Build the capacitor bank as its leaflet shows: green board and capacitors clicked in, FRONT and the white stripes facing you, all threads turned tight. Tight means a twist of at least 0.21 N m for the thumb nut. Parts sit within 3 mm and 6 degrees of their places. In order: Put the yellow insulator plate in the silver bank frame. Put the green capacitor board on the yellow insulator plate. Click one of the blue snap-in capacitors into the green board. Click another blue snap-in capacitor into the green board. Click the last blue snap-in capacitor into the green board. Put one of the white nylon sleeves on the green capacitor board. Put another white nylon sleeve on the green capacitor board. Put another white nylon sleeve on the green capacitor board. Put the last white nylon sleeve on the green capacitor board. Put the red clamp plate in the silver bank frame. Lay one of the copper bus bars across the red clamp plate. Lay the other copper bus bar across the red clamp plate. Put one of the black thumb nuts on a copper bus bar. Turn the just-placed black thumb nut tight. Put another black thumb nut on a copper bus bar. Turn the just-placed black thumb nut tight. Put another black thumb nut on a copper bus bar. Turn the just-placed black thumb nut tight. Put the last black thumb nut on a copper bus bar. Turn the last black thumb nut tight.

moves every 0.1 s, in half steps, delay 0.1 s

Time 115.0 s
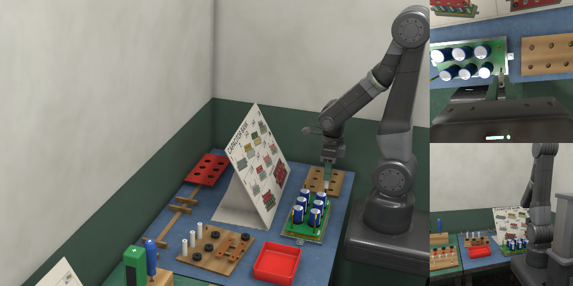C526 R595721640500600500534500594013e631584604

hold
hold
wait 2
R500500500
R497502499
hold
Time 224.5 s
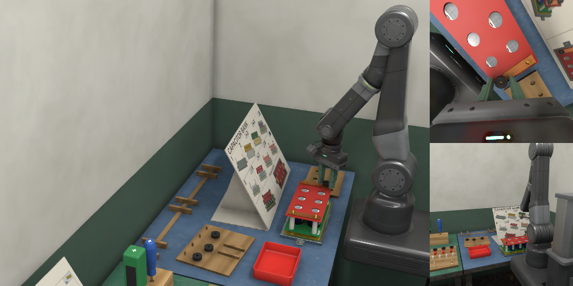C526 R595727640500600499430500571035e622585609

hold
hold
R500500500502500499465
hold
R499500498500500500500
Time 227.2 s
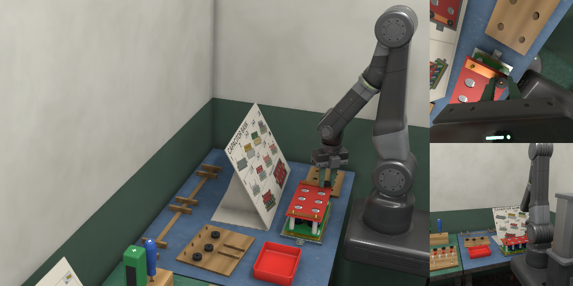C526 R595727640500600500597500524026e622585609

R500500500500570500500
R500500500500584500500
R500500500500578500500
R500500500500552500500
hold
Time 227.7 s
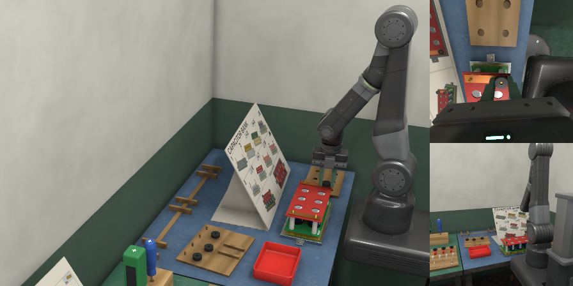C526 R595727640500600500596500472026e622585609

hold
hold
R500500500500536500500
R500500500500562500500
R500500500500550500500
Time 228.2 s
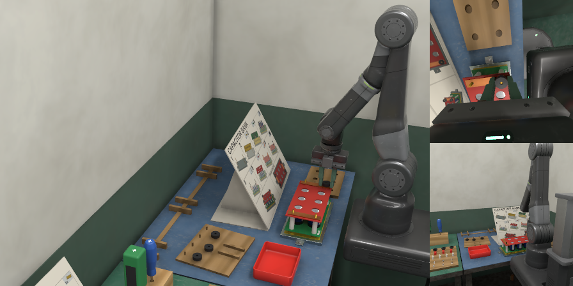C526 R595727640500600500590500456026e622585609

hold
R500500500500508500500
hold
R500500500500504500510
R500500500500504500509
hold
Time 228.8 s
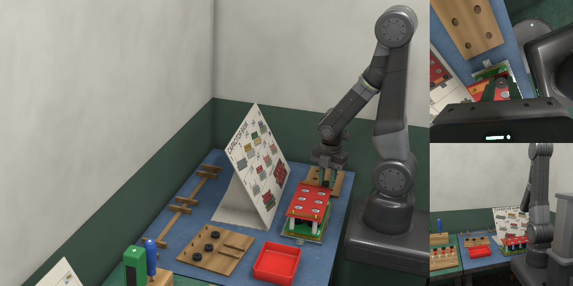C526 R595727640500600500579500439026e621585609

hold
hold
hold
R500498500
hold
hold
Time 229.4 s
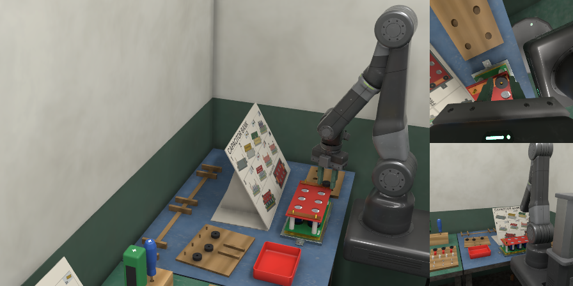C526 R595727640500600500578500438035e622585609

R500500500
hold
R500496500
R500476500
R497452497500500500505
R478434480
R455428463500496500500
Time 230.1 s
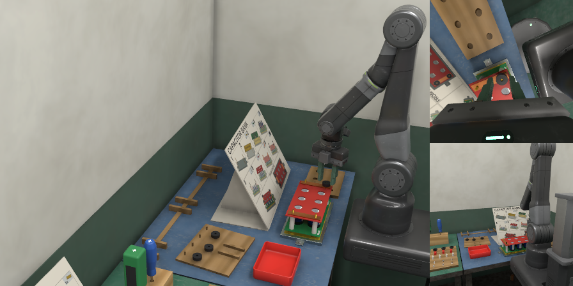C526 R595722640500600500578500437035e629584605

R433436447500480500500
R421452437500462500500
R414472431499440498500
R412486429497422499500
R410498430498414501500
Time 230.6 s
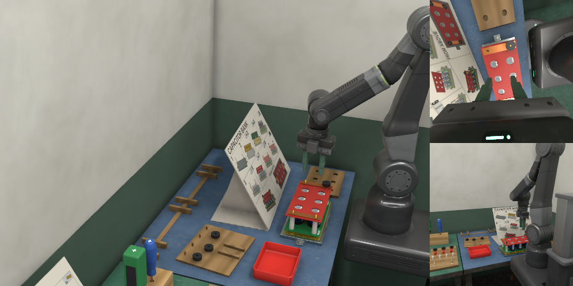C526 R578707626500600501592500460040e639584602

R408506431498412501500
R408512431498412501500
R407516433498412501500
R405518434498412501500
R405518436498412501500
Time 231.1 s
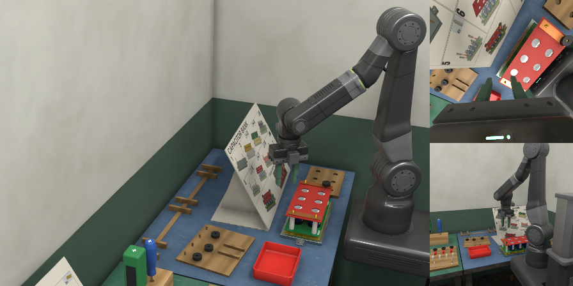C526 R554708608500600500593500537040e619585600

R405520440500412500500
R404524445501412502500
R402528452498412501500
R399534461498416501500
R402546479498432501500
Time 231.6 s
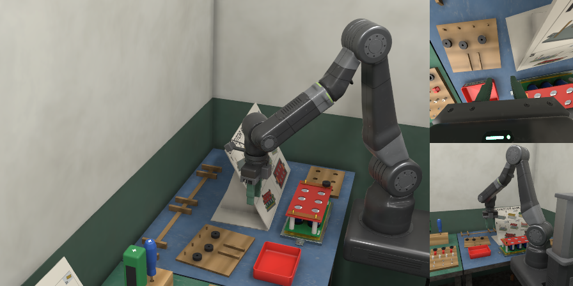C526 R528714592500600500537499593040e595592592

R407558495499452503500
R419568510499474503500
R435574514
R462568511
R484550508
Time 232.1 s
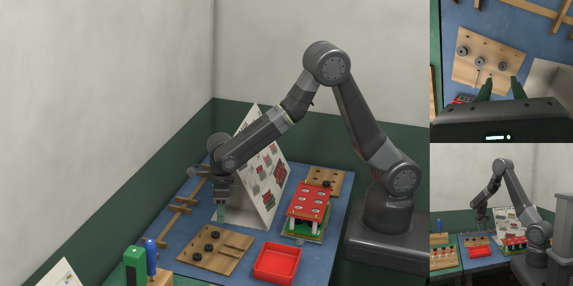C526 R505730591500600500500500600040e571607588

R498526505
hold
hold
hold
hold
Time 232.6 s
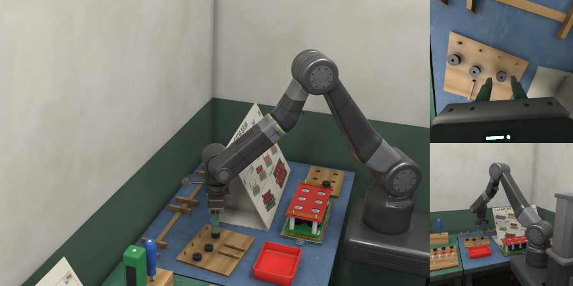C526 R502737592500600500500500600040e566611588

hold
R504496501
hold
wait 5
R503512501
R503528501
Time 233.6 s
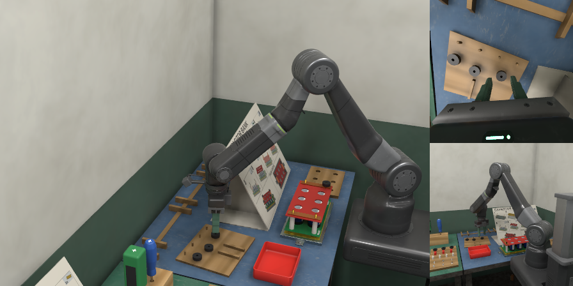C526 R502737592500600500500500600040e566611588

R503536501
R503532501
R503522501
R503510501
hold
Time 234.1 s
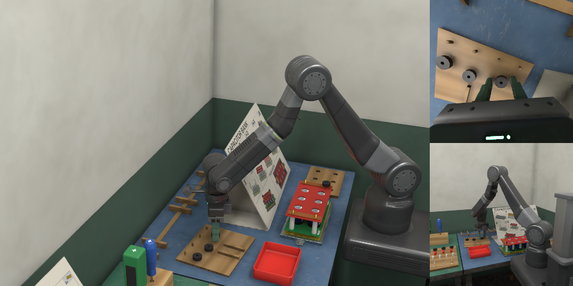C526 R503745592500600500500500600040e562615587

R503500501
R502500499500500500460
hold
hold
hold
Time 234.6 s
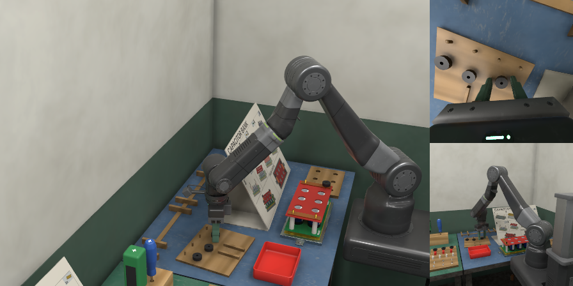C526 R503746591500600500500500600040e561615587

hold
hold
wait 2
R503482501
R504462501500498500500
R511438500500488500500
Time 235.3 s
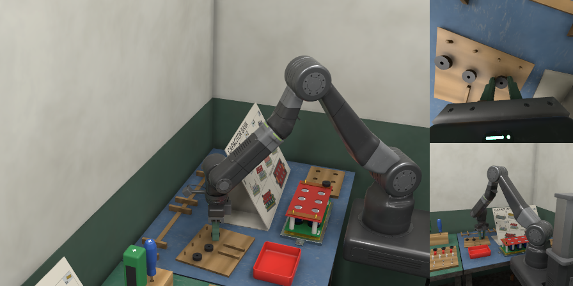C526 R503745591500600500500500600027e562614587

R521422499500472500500
R532420499500440500500
R542426500500408500500
R549432502502392499500
R556436502502390499500
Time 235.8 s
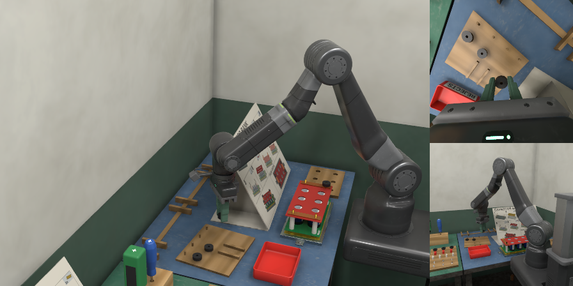C526 R509726591500600500459500591027e576603589

R561444504500390500500
R566448507499388498500
R571454509499388498500
R574460510500388500500
R576470511500388500500
